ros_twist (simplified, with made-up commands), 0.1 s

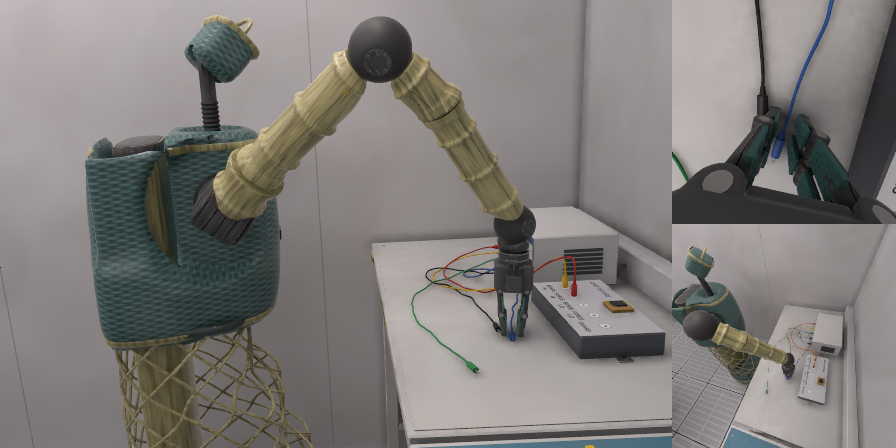R 675 -404 872, -1 1 -100, 92 -38 -1, 22. Base. Camera 110 -1640 1441, 14 96 -24, 99 -16 -5

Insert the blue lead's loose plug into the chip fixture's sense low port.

twist: {linear: {x: 0.000, y: -0.005, z: -0.004}, angular: {x: 0.00, y: 0.00, z: 0.00}}
gripper: {position: 0.022}
cmd_vel: {linear: {x: 0.000, y: 0.000}, angular: {z: 0.00}}
